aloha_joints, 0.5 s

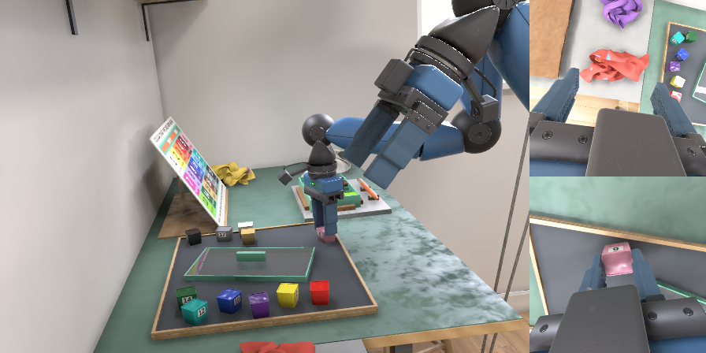R joints 27 -6 106 0 -100 144, 364 -361 44, 0 0 -100, -15 99 0, 36. L joints -11 3 139 0 -103 0, 495 131 313, 63 -13 -77, -20 -98 0, 94. Torso joints 720. Camera 750 650 457, -24 -94 -25, -96 27 -10
[-0.201, 0.059, 2.433, -0.001, -1.794, 0.000, 1.00, 0.474, -0.105, 1.848, -0.002, -1.739, 2.518, 0.38, 0.720]

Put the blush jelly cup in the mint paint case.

[-0.201, 0.059, 2.433, -0.001, -1.794, 0.000, 1.00, 0.491, -0.096, 1.925, -0.002, -1.825, 2.501, 0.27, 0.720]
